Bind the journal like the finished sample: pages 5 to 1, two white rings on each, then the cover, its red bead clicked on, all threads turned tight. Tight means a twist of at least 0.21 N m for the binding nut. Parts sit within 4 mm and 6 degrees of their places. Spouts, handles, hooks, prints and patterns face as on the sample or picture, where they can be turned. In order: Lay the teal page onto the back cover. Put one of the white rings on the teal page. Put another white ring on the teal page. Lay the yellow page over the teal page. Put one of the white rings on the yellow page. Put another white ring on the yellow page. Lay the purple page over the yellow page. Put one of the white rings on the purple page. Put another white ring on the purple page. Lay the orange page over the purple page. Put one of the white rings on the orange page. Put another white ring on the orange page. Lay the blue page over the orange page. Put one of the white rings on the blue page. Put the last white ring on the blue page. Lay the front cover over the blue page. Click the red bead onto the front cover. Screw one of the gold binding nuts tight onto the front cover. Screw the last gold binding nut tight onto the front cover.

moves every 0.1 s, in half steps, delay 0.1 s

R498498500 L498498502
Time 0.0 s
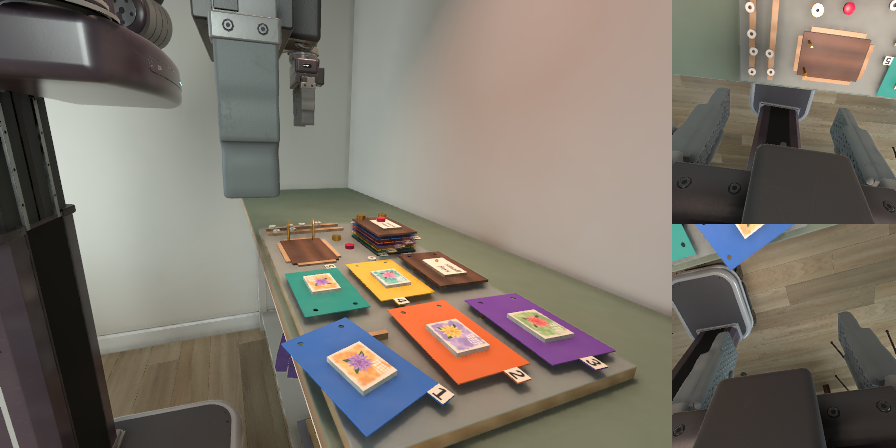C515 R483510308499600501528501404094e455392329 L479494445500600500528500404094e436382448

B501496501
R496498503 B503487502
L498500498 B506474505
B509461507
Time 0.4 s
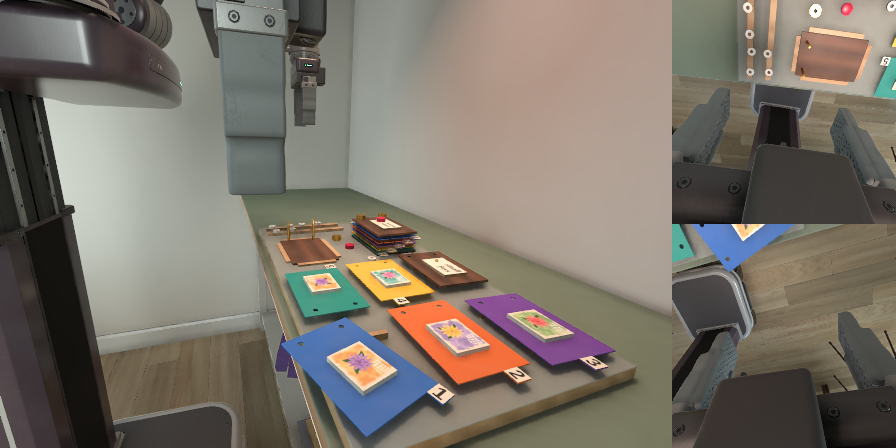C515 R485509306499600500528500404094e457392327 L480494444500600499529499404094e438382446

B512451509
B514445510
B515443511
B514444510
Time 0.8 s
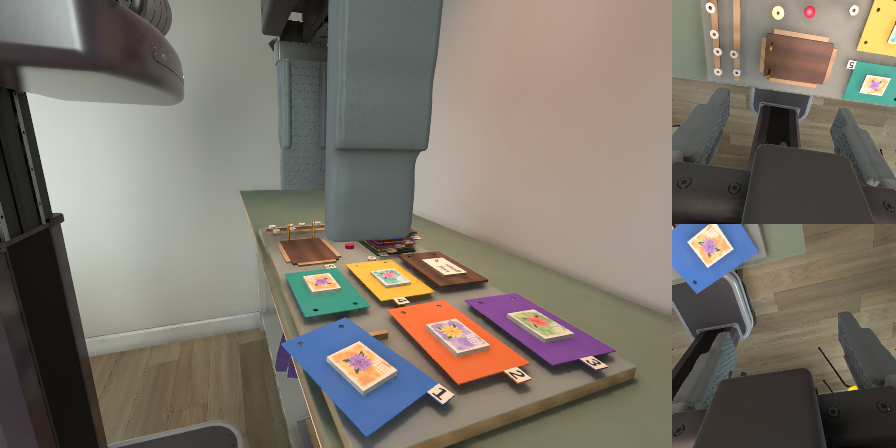C515 R499510288499600501531501405094e469392311 L491494425500600500531500405094e447382430

B513448510
B511455509
B508464507
B505476504
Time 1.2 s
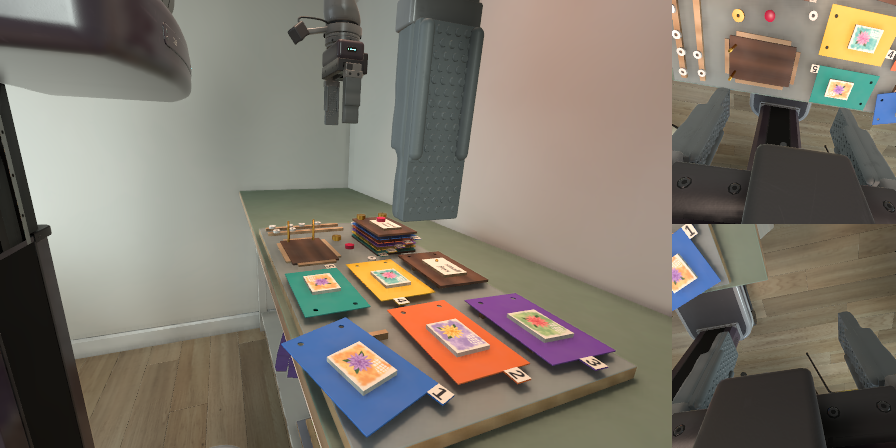C515 R514510273499600501534501406094e483392294 L501494410500600500534500406094e457382412

B503489502
hold
hold
hold
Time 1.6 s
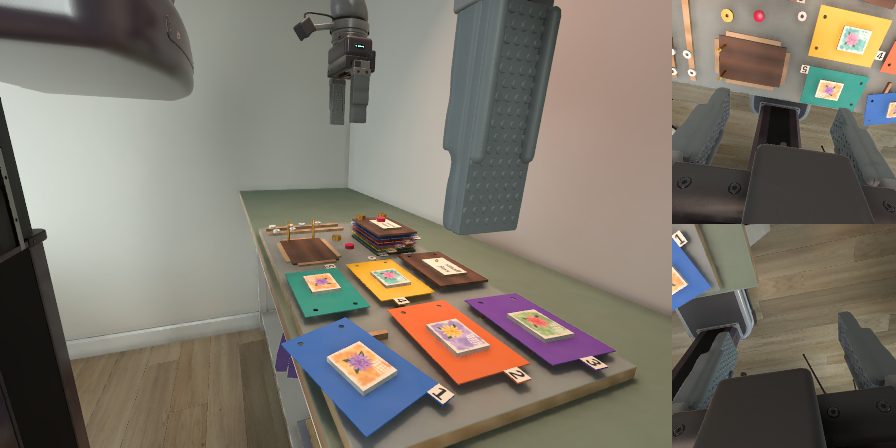C515 R516510270499600501534501406094e487391289 L503494407500600500534500406094e460381407

hold
hold
hold
hold
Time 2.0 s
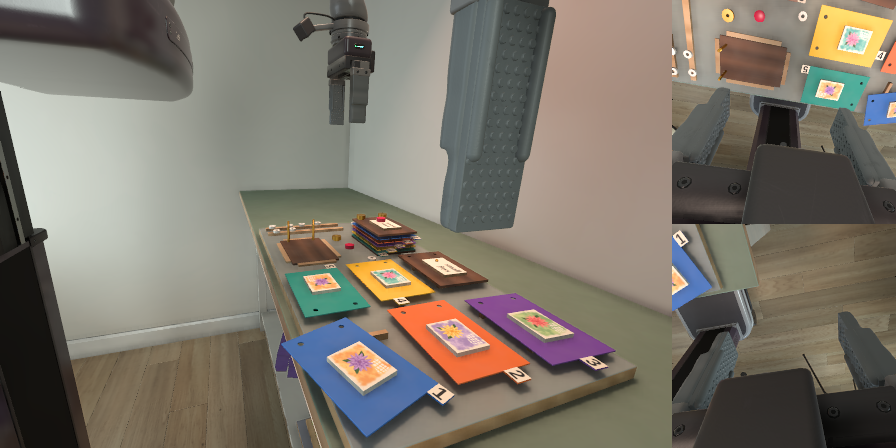C515 R517510270499600501534501406094e487392289 L503494406500600500534500406094e461382407

hold
hold
R498506500e502508498 L498506500e502508498
R500520498e502522498 L498520498e502522498
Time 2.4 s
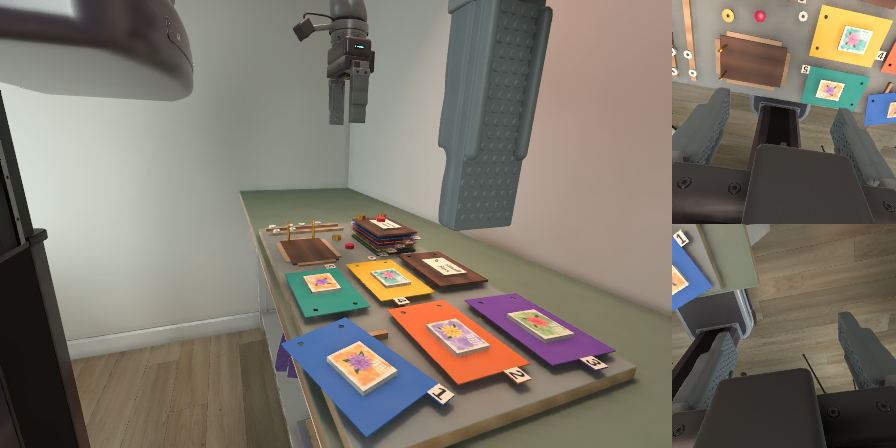C515 R516510270499600500534501406094e487392289 L503494407500600500534500406094e460382407

R498534500e500536500 L498534500e502536500
R496546502e502546500 L498546502e504544500
R496548502e504548498 L496550502e504548500
R498544502e502546498 L496546502e502546500
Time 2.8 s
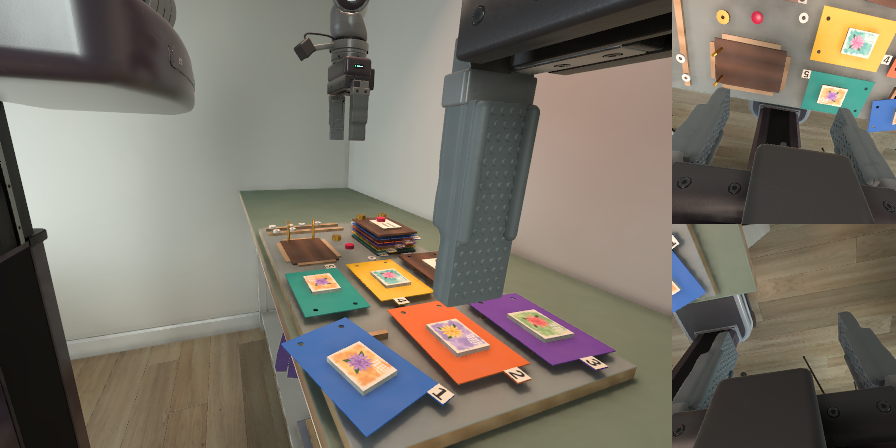C515 R516519270499600501534501406094e488399289 L503503407500600500534500406094e461389407

R498542500e500544500 L498542500e500544500
R496540500e500544500 L498540500e500544500
R496538500e500542500 L498538500e500542500
R498536502e500540500 L498538502e500540500
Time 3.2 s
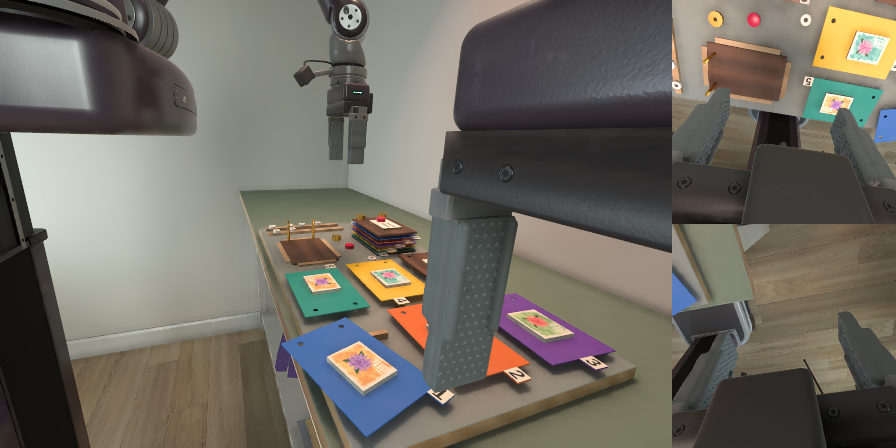C515 R516528270499600501534501406094e488409288 L503512406500600500534500406094e462398407

R498536502e500540500 L498538502e500540500
R498530502e496536502 L498530502e496536500
R498516500e494522503 L498516500e492524499
L496504500
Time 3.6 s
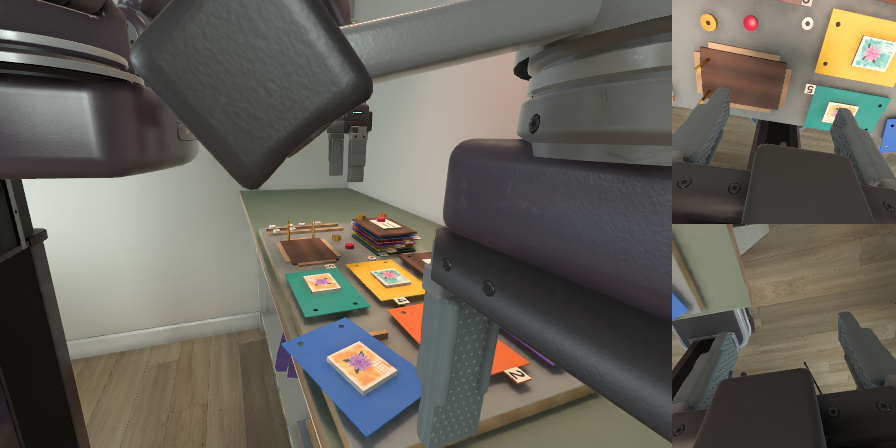C515 R517536270499600501534501406094e488417289 L503520407500600500534500406094e461407407

hold
hold
hold
R496498504500500500481 L496500504500500500460
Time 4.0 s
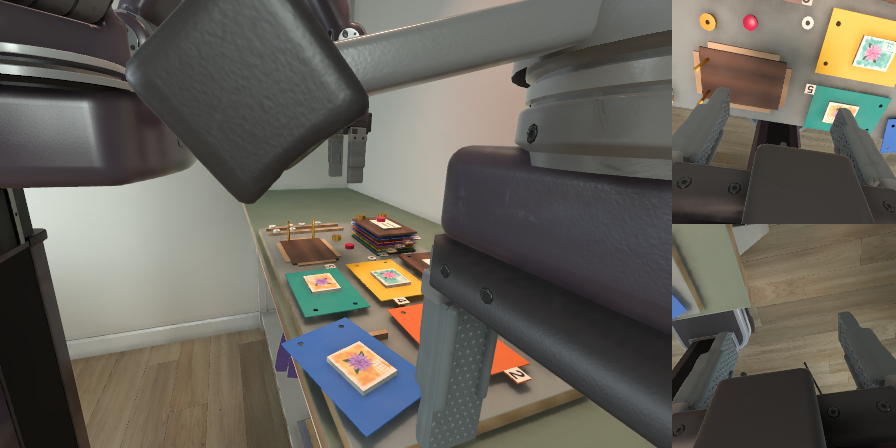C515 R516536270499600501534501406094e487418289 L503520407500600500534500406094e460408407

R494498519 L489502515500500500460
R488496539 L481508532500500500460
R481494570 L472516557500500500474
R475494595 L460522580
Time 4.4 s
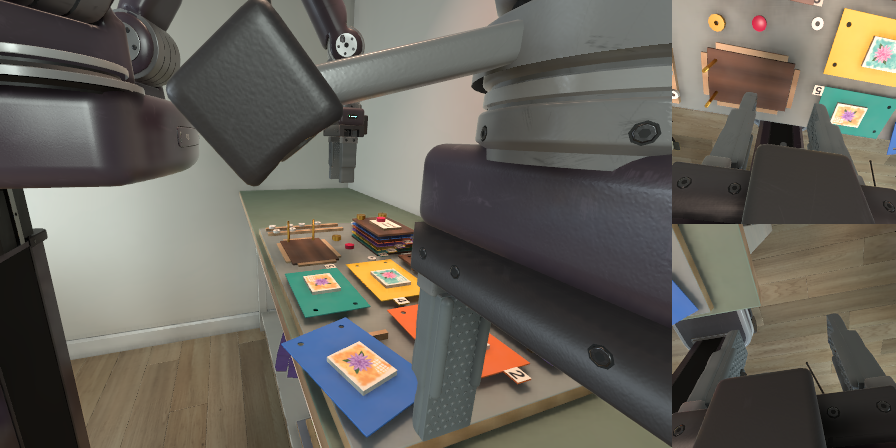C515 R516536274499600500534501406075e487417291 L501521410500600500534500406049e460408409

R475492607 L453524591
R473492611 L453524593
R471494611 L453526593
R473494611 L451528593
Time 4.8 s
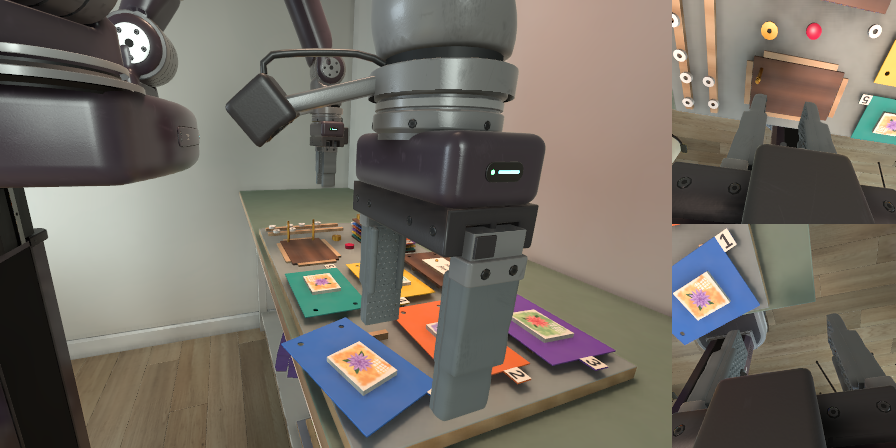C515 R510534298499600499534500406075e486412304 L492527430500600499534499406032e459409420

R473494611 L451526593
R473492613 L453526595
R471492613 L455526593
R471492613 L455524587
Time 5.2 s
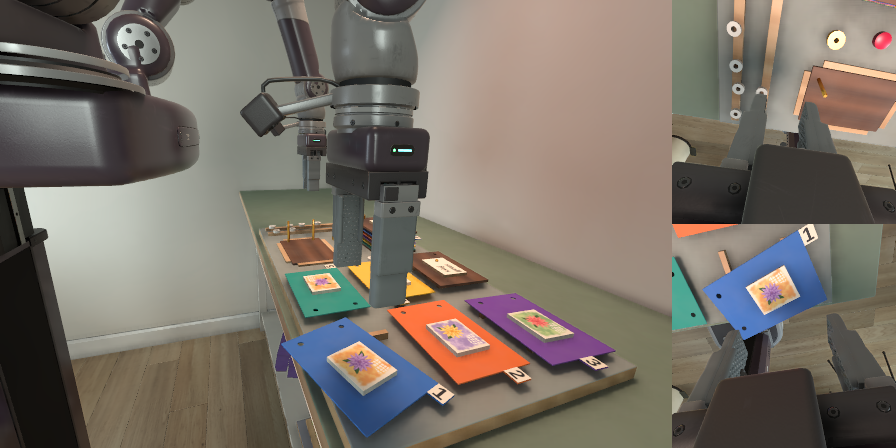C515 R505533322499600499534499406075e483410319 L482533450500600499534499406032e456412433

R471494611504500500500 L465518568
R473494611 L476512543
R473494611 L490504519
R475492611 L496500504
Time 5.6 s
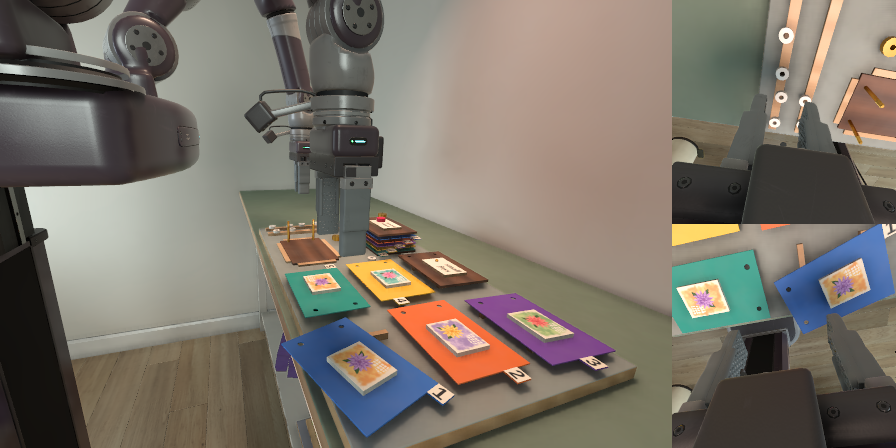C515 R499532345500600499534499406075e479408334 L476536463500600500534500406032e453416443

R473494609
R474496601
R479500574
R489502547
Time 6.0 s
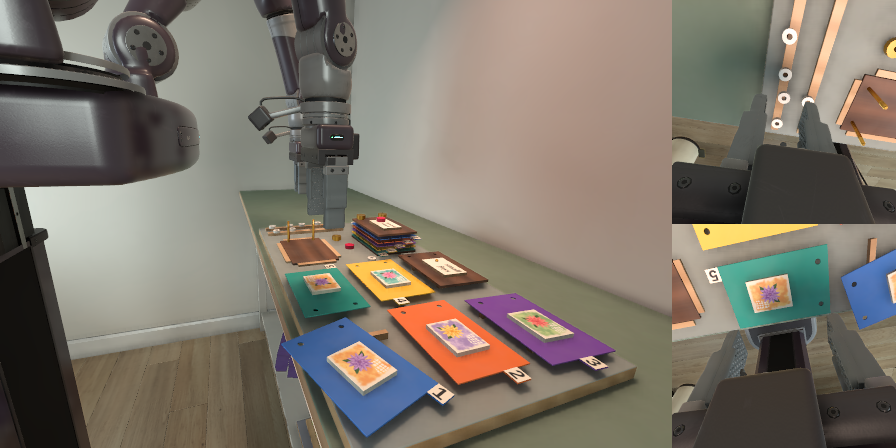C515 R494531367500600499534499406075e474409347 L476537463500600500534500406032e453416444

R494502523
R499500506
hold
hold
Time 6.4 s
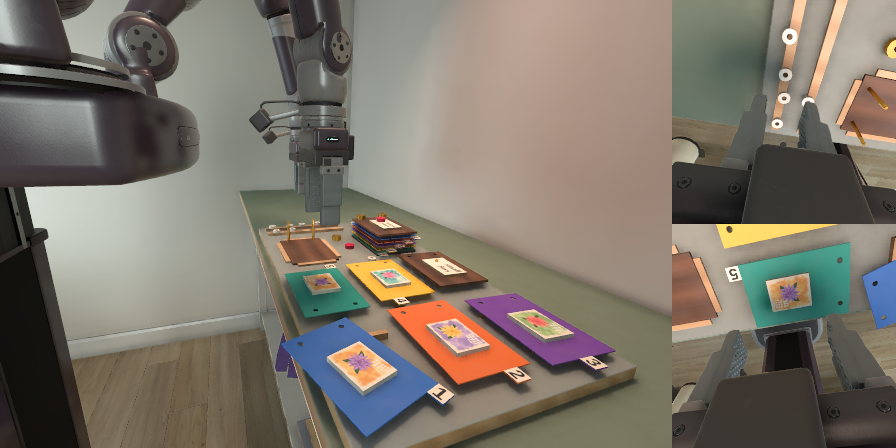C515 R493532371500600500534500406075e473410351 L476537463500600500534500406032e453416444

hold
hold
R498498496 L498496498
hold
hold
